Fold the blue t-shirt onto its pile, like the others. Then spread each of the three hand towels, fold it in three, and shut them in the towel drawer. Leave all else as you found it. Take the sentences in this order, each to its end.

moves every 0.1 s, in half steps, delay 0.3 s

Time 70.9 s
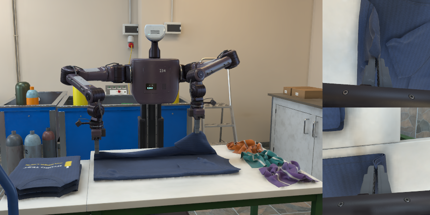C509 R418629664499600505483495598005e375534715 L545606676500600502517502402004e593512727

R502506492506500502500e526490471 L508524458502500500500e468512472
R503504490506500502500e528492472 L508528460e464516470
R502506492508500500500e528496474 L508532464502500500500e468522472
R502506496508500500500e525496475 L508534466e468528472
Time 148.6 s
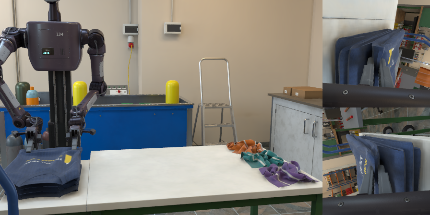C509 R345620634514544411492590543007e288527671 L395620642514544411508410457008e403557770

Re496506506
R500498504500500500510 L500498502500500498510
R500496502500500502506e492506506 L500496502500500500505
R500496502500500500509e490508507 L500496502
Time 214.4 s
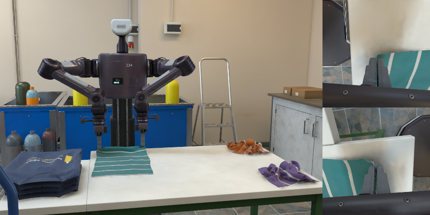C509 R415634702501600493485507599003e352525698 L473634718502599490514490402002e531521716

R498516504 L500510504e510526502
R500510502502500500510 L500506502500500500510e510518502
R500504504502500500506 L502502502500500500506e508510504
R498504506502500502511 L500500502500500500512e504506502
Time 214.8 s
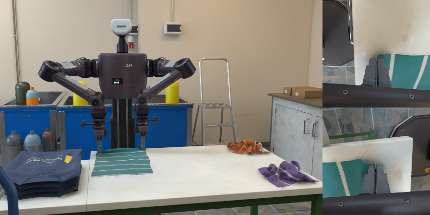C509 R415639702500600499485501599003e353528697 L473638719501600493514493401002e532526716

R498504506500500502500 L500500502e500502500
R498502508500500500518 L500500502500500500512e498496496
R500500508 L500498502502500500500e500496500
R500500510500500500519 L498498504502500500513
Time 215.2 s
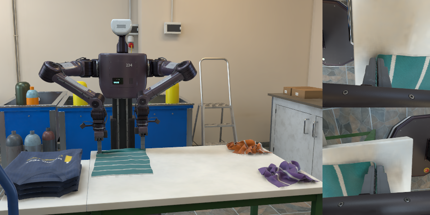C509 R414640703500600500485500599004e354528697 L473638719501600493514493401011e533527717

R500500510 L500500508502500500500
R500500510500500500507 L500500510504500500500
R498500510 L497500514
R498500510500500500507 L497500516504500500503
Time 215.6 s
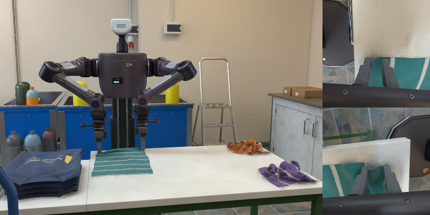C509 R414640704500600500485500599027e354528697 L473638719501600494514494401019e533527717

R498500510 L497500518504500500500
R500500510500500500507 L497500520504498502500
R500500512 L497500522504500502500
R500498512 L497500522
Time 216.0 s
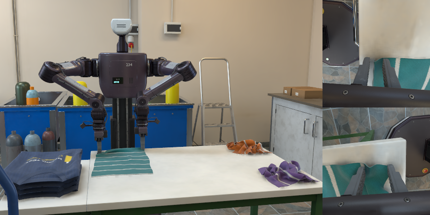C509 R414640706500600500485500599041e353528697 L473639722501600497514497401022e533528717

R500490508 L497498514502500500500
R500482504500500500497 L500496506502500500509
R500472502 L500488498500500500500
R500464504500500500496 L502480496500500500514
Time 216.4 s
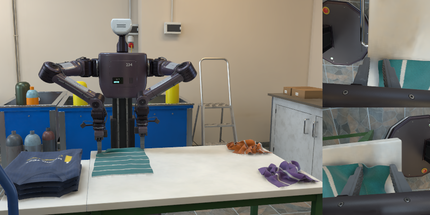C509 R414640708500600500485500599048e353528698 L472639726500600500514500401022e533529717

R500462504 L502470492
R500466506 L502466488500500500515
R500470506 L502464488
R500476508 L502466488
